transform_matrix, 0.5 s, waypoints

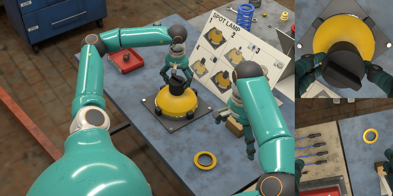R 439 -21 320, 0 0 -100, 0 100 0, 126, tips 0 -75 146, 12 74 147, -12 74 147. L 495 425 135, 1 -1 -100, -76 65 -1, 55, tips 0 36 145, 12 -36 146, -12 -36 147. Base. Camera -66 -562 1193, 28 65 -71, 90 -43 -3
right matrix: -1.000 0.002 0.000 0.439 0.002 1.000 0.001 -0.021 0.000 0.001 -1.000 0.320; gripper: 0.126; thumb: 0.000 -0.075 0.146; index: 0.012 0.074 0.147; middle: -0.012 0.074 0.147
left matrix: -0.651 -0.759 0.009 0.495 -0.759 0.651 -0.006 0.425 -0.001 -0.011 -1.000 0.135; gripper: 0.055; thumb: 0.000 0.036 0.145; index: 0.012 -0.036 0.146; middle: -0.012 -0.036 0.147
base: 0.000 0.000 0.000

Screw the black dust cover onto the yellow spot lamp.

left matrix: -0.652 -0.758 0.010 0.496 -0.759 0.652 -0.007 0.425 -0.001 -0.012 -1.000 0.132; gripper: 0.040; thumb: 0.000 0.011 0.138; index: 0.012 -0.016 0.142; middle: -0.012 -0.016 0.143
